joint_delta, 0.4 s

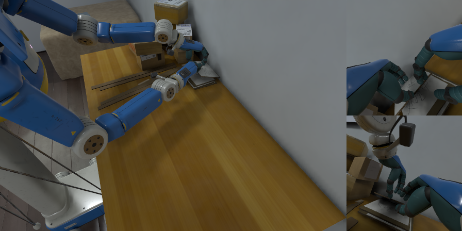R joints 15 -1 -18 75 -3 -5 34, 667 13 817, 59 51 -63, 76 -8 64, 22, tips 15 28 124, 21 66 125, 4 65 125. L joints 41 17 -34 68 19 -44 23, 724 51 819, 24 -8 -97, -92 30 -25, 31, tips 15 -23 125, 21 -69 125, 4 -69 125. Torso joints 627. Base. Camera 249 -641 1353, 30 62 -72, 88 -47 -4

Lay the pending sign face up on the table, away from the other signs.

R594509516342522574515491t500504500i500495500m500496500 L504497500485501515496485t500481495i500500500m500500500 B500500500
